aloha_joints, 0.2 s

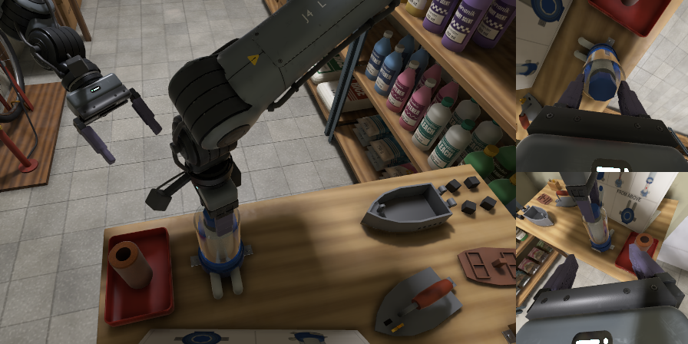R joints -15 65 -74 117 37 -6 -152, 220 -204 259, 66 47 -58, 58 -81 0, 94. L joints 58 -6 -105 62 -65 -23 -97, 372 -74 200, 0 0 -100, -96 -27 0, 61. Torso joints 727. Base. Camera 670 -84 710, -58 17 -79, 23 97 4
[1.008, -0.102, -1.830, 1.084, -1.127, -0.401, -1.696, 0.65, -0.256, 1.142, -1.286, 2.039, 0.647, -0.105, -2.645, 1.00, 0.727, 0.000, 0.000, 0.000]

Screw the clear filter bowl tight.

[0.959, -0.090, -1.744, 1.070, -1.159, -0.474, -1.415, 0.65, -0.257, 1.142, -1.286, 2.039, 0.647, -0.105, -2.645, 1.00, 0.727, 0.000, 0.000, 0.000]
